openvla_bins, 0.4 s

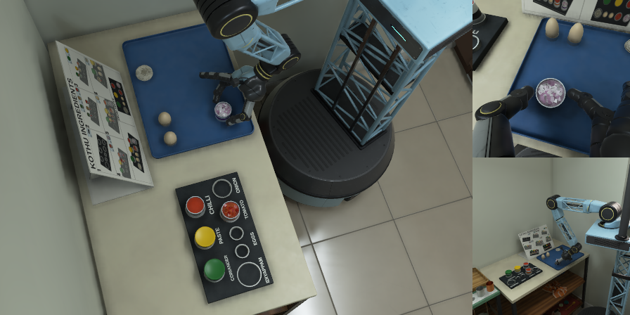R -37 -156 1836, -63 56 54, -48 -83 29, 64, tips 0 -45 176, 30 126 156, 0 42 178, -30 126 155. Camera 1702, 6 -36 -93

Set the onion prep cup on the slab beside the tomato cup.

128 128 128 128 128 128 94 128 135 128 128 128 128 128 123 128 128 128 128
